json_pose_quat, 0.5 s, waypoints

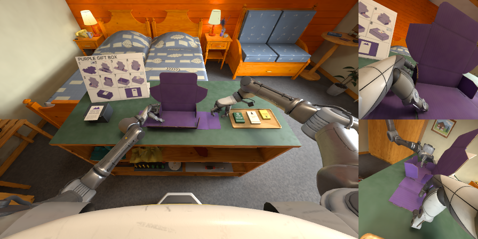R 624 -251 28, -20 17 -97, 7 99 16, 24, tips 15 22 123, 17 78 123, 7 47 81, -10 43 72. L 650 107 34, 24 -82 -51, -96 -14 -23, 67, tips 10 2 134, 15 -114 133, 7 -47 78, -11 -44 70. Base. Head 0 52. Camera 143 -3 629, 61 0 -80, 0 -100 0
{"right": {"position": [0.624, -0.251, 0.028], "rotation": [0.101, -0.028, -0.991, -0.082], "gripper": 0.024, "thumb": [0.015, 0.022, 0.123], "index": [0.017, 0.078, 0.123], "middle": [0.007, 0.047, 0.081], "ring": [-0.010, 0.043, 0.072]}, "left": {"position": [0.650, 0.107, 0.034], "rotation": [0.240, 0.620, -0.610, 0.432], "gripper": 0.067, "thumb": [0.010, 0.002, 0.134], "index": [0.015, -0.114, 0.133], "middle": [0.007, -0.047, 0.078], "ring": [-0.011, -0.044, 0.070]}, "base": [0.000, 0.000, 0.000], "head": [-0.002, 0.909]}

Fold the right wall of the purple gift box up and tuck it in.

{"right": {"position": [0.609, -0.245, 0.006], "rotation": [0.100, -0.054, -0.990, -0.086], "index": [0.017, 0.079, 0.123], "middle": [0.007, 0.047, 0.080]}, "left": {"position": [0.649, 0.106, 0.023], "rotation": [0.223, 0.613, -0.618, 0.439], "gripper": 0.068, "thumb": [0.009, 0.005, 0.134], "index": [0.016, -0.111, 0.135]}}
